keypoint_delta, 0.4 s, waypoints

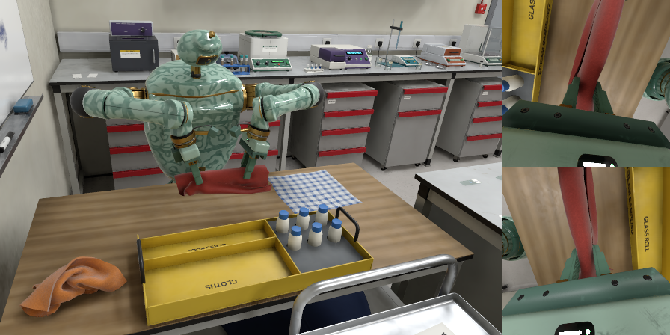R -137 528 982, 24 97 9, 35 0 -94, 25. L 6 528 1029, -24 97 -9, -37 -1 93, 26. Base. Camera 1462, 2 44 90, 100 -5 0

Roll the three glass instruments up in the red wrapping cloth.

R501501500501500496498500505 L500500500501499494498499503 B506496500
